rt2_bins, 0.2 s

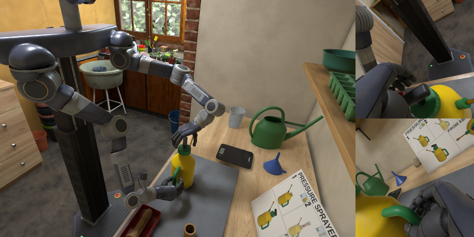R 493 25 125, 0 98 -21, 100 0 0, 19, tips 15 30 124, 21 64 125, 4 63 125, -13 64 121, -28 66 109. L 485 124 270, 1 0 -100, 92 40 1, 73, tips 15 -4 125, 22 -93 125, 4 -92 125, -13 -89 122, -28 -90 108. Base. Camera 735 -579 855, -33 79 -51, 91 42 5

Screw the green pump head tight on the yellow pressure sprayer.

0 128 128 128 128 128 128 207 128 128 128 128 128 128 128 128 128 128 128 128 128 128 128 128 128 148 129 128 216 17 128 130 128 128 126 128 128 126 128 128 126 128 128 126 127 128 128 128
